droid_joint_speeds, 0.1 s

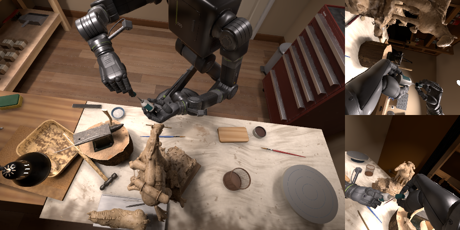R joints 85 6 -63 75 94 -57 -6, 488 176 310, -10 40 -91, 31 88 35, 4, tips 15 33 124, 16 59 125, 6 45 63, -10 42 56, -22 41 51. L joints -9 11 8 124 79 -21 80, 452 215 237, 49 -60 63, -86 -24 44, 13, tips 15 -28 124, 16 -66 125, 6 -45 63, -10 -43 56, -22 -42 51. Torso joints 287. Camera 613 511 785, -34 -33 -88, -77 63 6

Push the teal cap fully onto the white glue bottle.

[-0.07, -0.02, -0.05, 0.07, -0.08, 0.07, 0.06, 1.00, 0.000, 0.000, 0.000, 0.000, 0.000, 0.000, 0.000, 0.000, 0.000, 0.000, 0.000, 0.000, 0.000, 0.000, 0.000, 0.00, 0.00, 0.00, 0.00, 0.00, 0.00, 0.00, 1.00, 0.000, 0.000, 0.000, 0.000, 0.000, 0.000, 0.000, 0.000, 0.000, 0.000, 0.000, 0.000, 0.000, 0.000, 0.000, 0.000]
